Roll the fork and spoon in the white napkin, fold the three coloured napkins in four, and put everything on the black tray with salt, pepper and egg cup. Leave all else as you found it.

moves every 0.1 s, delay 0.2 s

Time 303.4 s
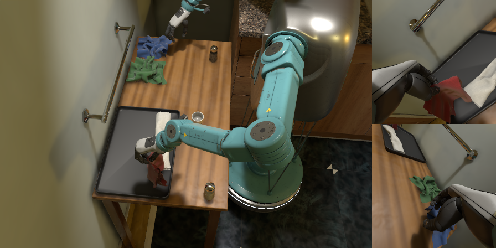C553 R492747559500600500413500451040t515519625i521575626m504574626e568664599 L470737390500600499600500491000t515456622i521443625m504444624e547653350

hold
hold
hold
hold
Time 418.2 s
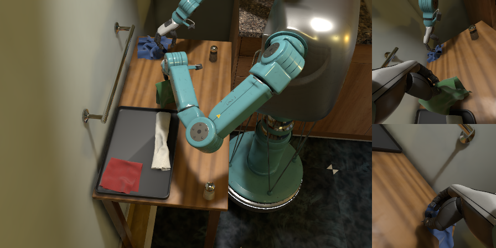C553 R478752550500600500401500489031t515524624i521570625m504570625e557671588 L485735475500600500541500409000t517460624i524446625m504446625e515697384

L498499468500482500500
L497499468500483500500
L497499469500483501500
L496500469500483501500
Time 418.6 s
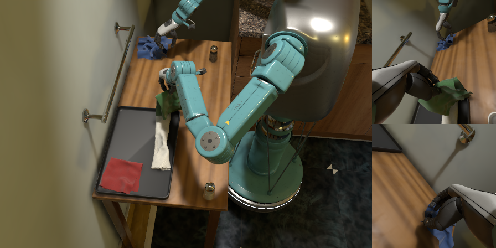C553 R478752550500600500401500489031t515524624i521570625m504570625e557671588 L485734462500600500563501422000t516460624i524446625m504446625e521692373

L496501469500482501500
L495501469500482501500
L495501469500483501500
L496500470501483501500
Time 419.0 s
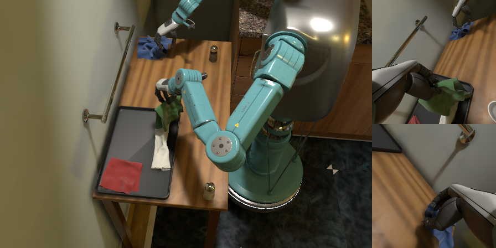C553 R478752550500600500401500489031t515524624i521570625m504570625e557671588 L483734449498600501580502441000t516460624i524446625m504446625e528686364

L496501470501482501500
L496501469500482501500
L495501470500483501500
L496500473500485501500
